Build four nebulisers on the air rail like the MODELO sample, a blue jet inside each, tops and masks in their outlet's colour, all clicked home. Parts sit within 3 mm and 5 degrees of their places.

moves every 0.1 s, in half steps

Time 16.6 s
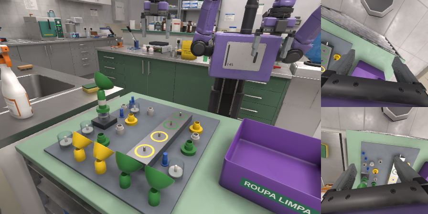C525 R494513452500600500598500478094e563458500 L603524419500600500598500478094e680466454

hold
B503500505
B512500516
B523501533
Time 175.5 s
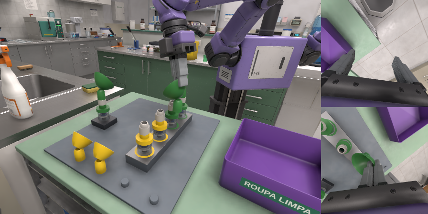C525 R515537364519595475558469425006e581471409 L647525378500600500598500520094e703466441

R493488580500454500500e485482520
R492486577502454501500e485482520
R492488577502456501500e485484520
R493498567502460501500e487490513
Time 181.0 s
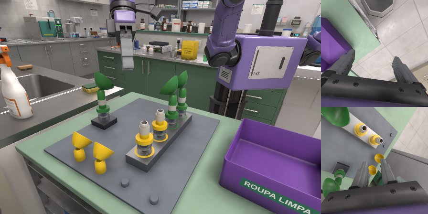C525 R478528366509593465523464410031e553471408 L647524378500600500598500520094e703466441

R431500465496550501500e466524481
R430498464496548501500e466526481
R430498464496548501500
R430502464497548501500
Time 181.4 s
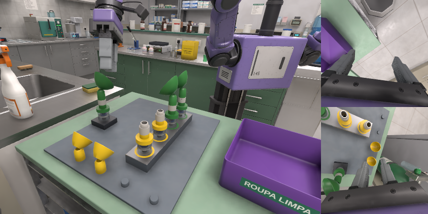C525 R465528359498592462493462408031e547475404 L647524378500600500598500520094e703466441

R430506464497550503500
R431514467497550503500
R431526467495548503500
R435544468495546503500e467552472
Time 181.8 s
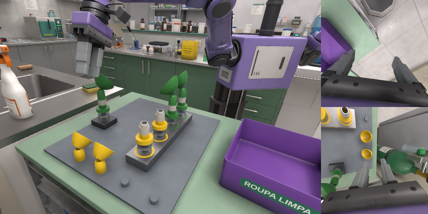C525 R453531354486592463468460414031e541481402 L647525378500600500598500520094e703466441

R444574473497540501500e475558467
R456600479499530502500e485560463
R472620489499518502500e492554466
R487624494e497548470
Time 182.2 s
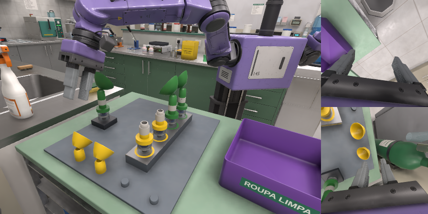C525 R446547350480591465455459421031e537490396 L647525378500600500598500520094e703466441

R496612501e499540477
R501588503e499532483
R501554503
R501526503
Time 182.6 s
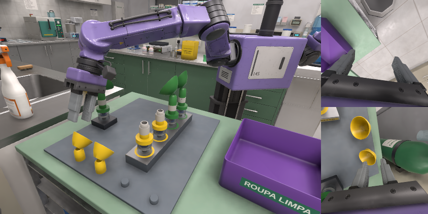C525 R446561350479591465455459421031e537496393 L647525378500600500598500520094e703466441

hold
hold
hold
hold
R498510493
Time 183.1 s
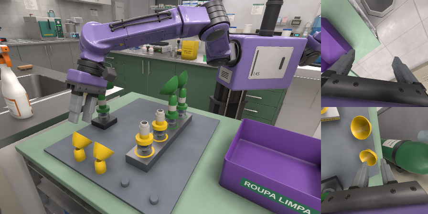C525 R446561350479591465455459421031e537497393 L647525378500600500598500520094e703466441

R495524488
R493540483
R489550482
R489548482
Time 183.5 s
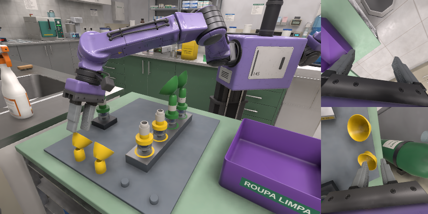C525 R444568348479591465455459421031e535500392 L647525378500600500598500520094e703466441

R490538486
R494522492
R499510497
hold
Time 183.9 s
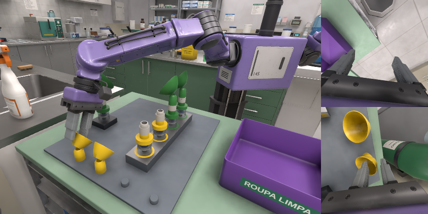C525 R443572346479591465455459421031e532503392 L647525378500600500598500520094e703466441

R500500500500502500469
hold
hold
hold
R500496500
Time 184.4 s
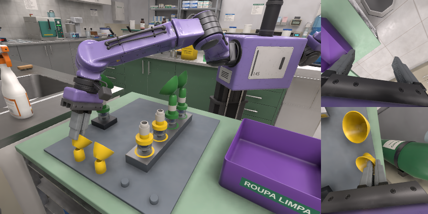C525 R443572346479591465454459421008e532503392 L647525378500600500598500520094e703466441

R500478500
R502456501500498500500e505484504
R506426502500496500500e510470508
R512406508500490500500e513458513
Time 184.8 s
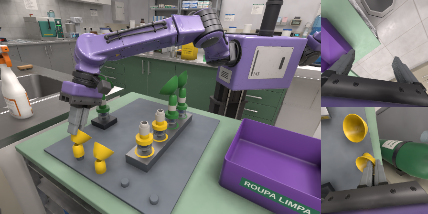C525 R443566346479591465455459421008e533501392 L647525378500600500598500520094e703466441

R524400516500480500500e517444520
R535408528500470500500e519438525
R543426535500460500500e523440526
R549446537500456500500
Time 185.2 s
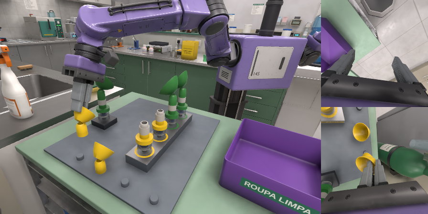C525 R448551350484591462467459415008e536491396 L647525378500600500598500520094e703466441

R553464538501454498500
R553476538501454498500
R553482538501454498500
R553486536500452500500e517466518
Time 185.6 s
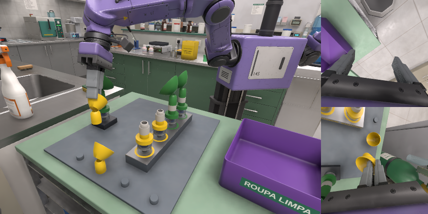C525 R457545356495591459490459409008e540484400 L647525378500600500598500520094e703466441

R557486533500452500500e520470517
R557488531500454500500e520474515
R558486527501454498500e518474516
R560488524501454498500
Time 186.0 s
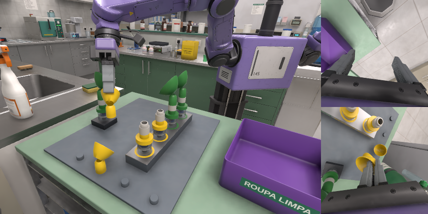C525 R466543361506591459514459410008e543479403 L647525378500600500598500520094e703466441

R559486519501452498500
R561488518500454500500
R561486513502454501500
R564486510502454501500
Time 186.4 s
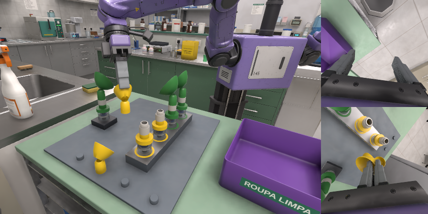C525 R476541364516591462537459417008e547474405 L647525378500600500598500520094e703466441

R565486506501452498500e525488508
R566486505501452498500
R565486502501454498500
R565486500500454500500
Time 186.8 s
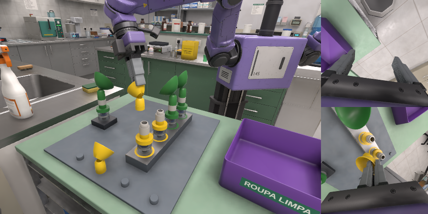C525 R487539365526591468558459430008e551472407 L647525378500600500598500520094e703466441

R565486500500454500500
R565488500500454500500
R556498501500460500500e525494502
R544508502501468498500e521500494
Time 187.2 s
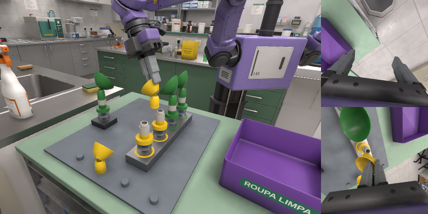C525 R497537365533591476575459447008e556470408 L647525378500600500598500520094e703466441

R527512500e513504494
hold
R504504499500498500500
hold
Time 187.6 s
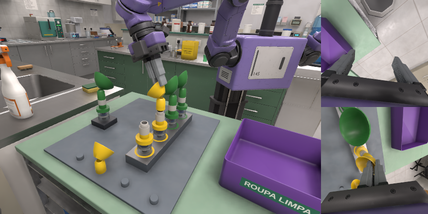C525 R501539365535591479578459453008e557471408 L647525378500600500598500520094e703466441

hold
hold
R499504502502500501500
R499510502
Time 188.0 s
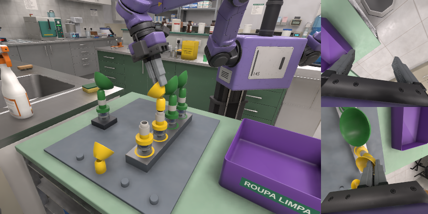C525 R501539365535591479579459453008e557471407 L647525378500600500598500520094e703466441

R499514502
R500516500
R500518500
R500520500
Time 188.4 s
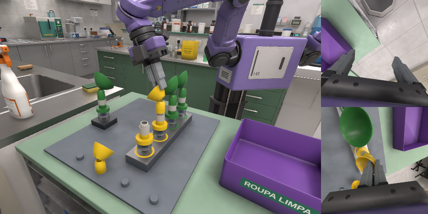C525 R501542365535591480579460453008e557471407 L647525378500600500598500520094e703466441

hold
R500508500
hold
hold
hold
